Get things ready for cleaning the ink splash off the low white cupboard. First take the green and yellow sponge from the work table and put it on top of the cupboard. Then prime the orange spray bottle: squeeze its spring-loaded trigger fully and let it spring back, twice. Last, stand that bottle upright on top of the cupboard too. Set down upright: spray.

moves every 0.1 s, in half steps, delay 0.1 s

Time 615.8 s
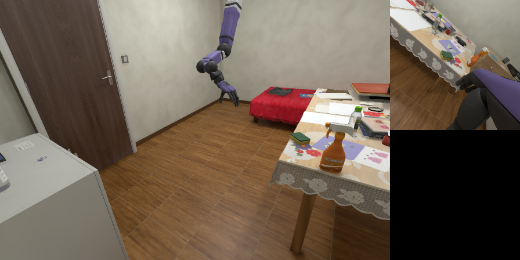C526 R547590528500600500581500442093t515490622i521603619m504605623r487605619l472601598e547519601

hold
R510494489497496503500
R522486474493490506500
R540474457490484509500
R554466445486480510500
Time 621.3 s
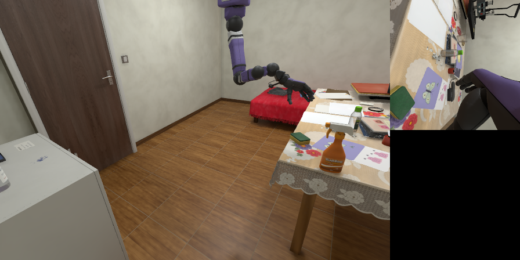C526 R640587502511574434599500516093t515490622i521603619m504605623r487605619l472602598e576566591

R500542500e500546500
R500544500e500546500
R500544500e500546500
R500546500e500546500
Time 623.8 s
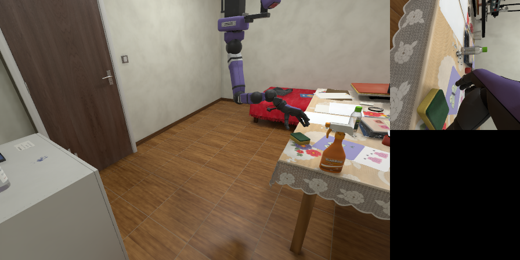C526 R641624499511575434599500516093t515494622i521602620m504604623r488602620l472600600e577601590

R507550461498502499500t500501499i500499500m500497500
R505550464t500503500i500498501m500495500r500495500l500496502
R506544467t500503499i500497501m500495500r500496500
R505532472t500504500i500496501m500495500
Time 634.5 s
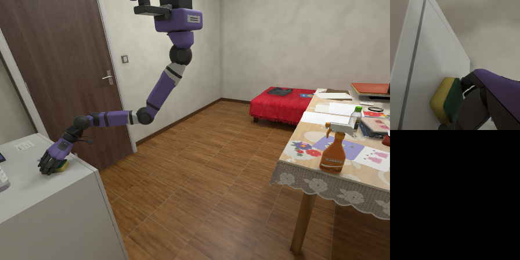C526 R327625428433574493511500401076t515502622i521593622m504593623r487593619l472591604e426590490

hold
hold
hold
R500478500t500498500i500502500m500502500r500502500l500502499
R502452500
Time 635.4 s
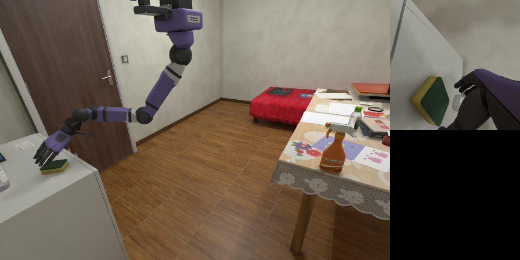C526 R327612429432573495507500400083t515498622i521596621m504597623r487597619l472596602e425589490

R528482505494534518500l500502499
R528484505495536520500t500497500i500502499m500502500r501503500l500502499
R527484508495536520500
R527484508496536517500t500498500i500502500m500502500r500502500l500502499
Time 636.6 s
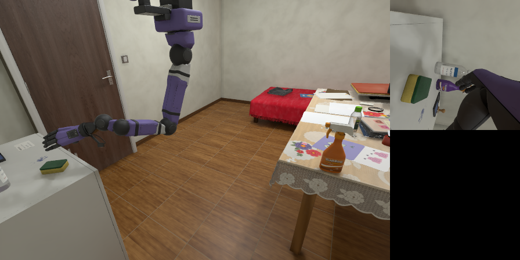C526 R341599435423548542444480420093t515491622i521602620m504603623r488604619l472600599e457603479

R520488507498532515500
R516490506497526513500i500501500
R509494504500516508500l500501499
hold
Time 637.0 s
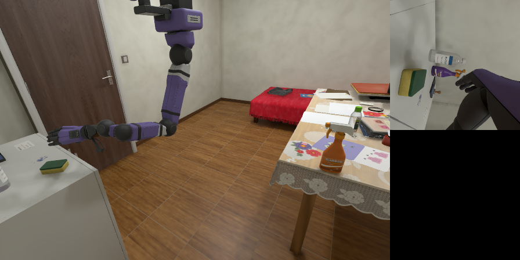C526 R346596436429542556431471434093t515490622i521603619m504605623r488606619l472600599e457601472

hold
R498500500500502500500
hold
hold
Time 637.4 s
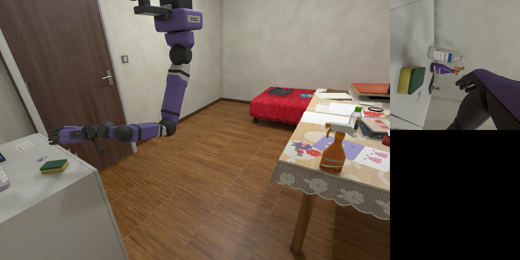C526 R346596437430541559429471436093t515490622i521603619m504605623r488606619l472601598e457600471

B499500502
B499500506
B498500512
B496500519
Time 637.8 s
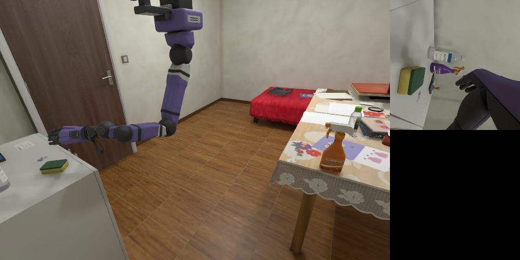C526 R347596436430541559429471436093t515490622i521603619m504605623r488606619l472602598e457600471

B494500527
B493501534
B492501540
B490501546
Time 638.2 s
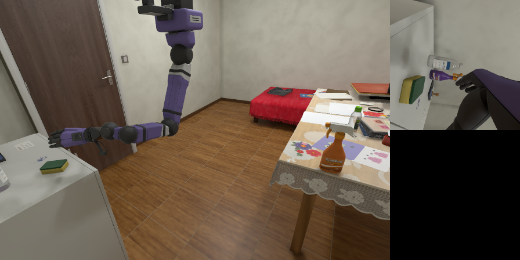C526 R353596429426541554434471431093t515490622i521603619m504605623r488606619l472602598e461600471

B488502552
B487503558
B485503563
B484504568
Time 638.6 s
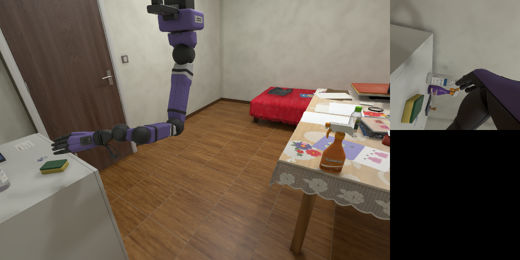C526 R367596415419541543444471423093t515490622i521603619m504605623r488606619l472602598e468600472

B482506573
B481508577
B480509581
R500500502 B480510584
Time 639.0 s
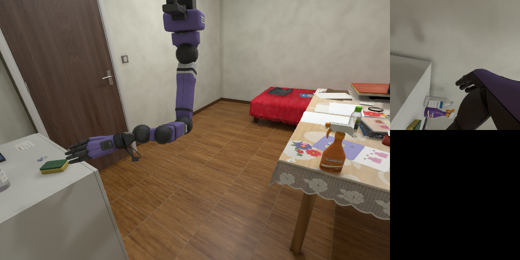C526 R392596399412541526460471413093t515490622i521603619m504605623r488606619l472602598e480600475

B480512587
B479514588
B479516590
B480518591
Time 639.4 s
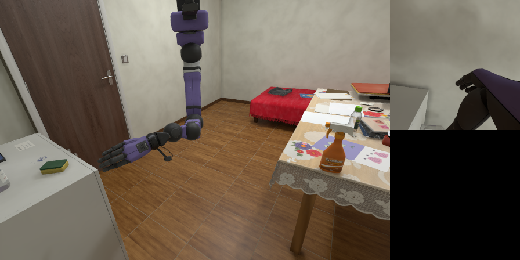C526 R423596388409541507479471407093t515490622i521603619m504605623r488606619l472602598e495600482

B481519592
B482520592
B484521592
B486522591
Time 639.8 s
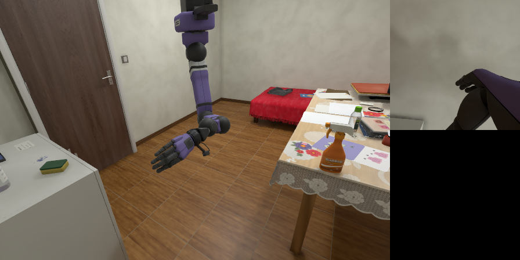C526 R470596384411541481507471405093t515490622i521603619m504605623r488606619l472602598e511600492

B487522589
B489522587
B491521584
B493520581
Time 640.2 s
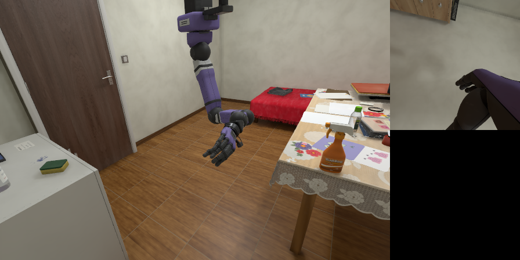C526 R514596389418541460530471409093t515490622i521603619m504605623r488606619l472602598e527600504

B494519577
B496518573
B497517569
B498515564
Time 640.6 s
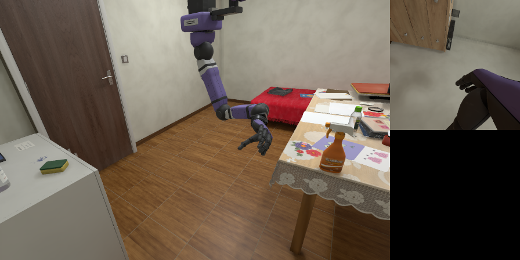C526 R551596401429541443549471418093t515490622i521603619m504605623r488606619l472602598e538600516

B499514559
B500512553
B500510547
B500509540
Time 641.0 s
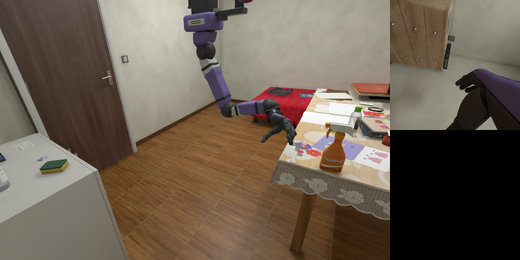C526 R576596413438541433561471427093t515490622i521603619m504605623r488606619l472602598e546600526

B500507534
B501506527
B501504521
B500503514
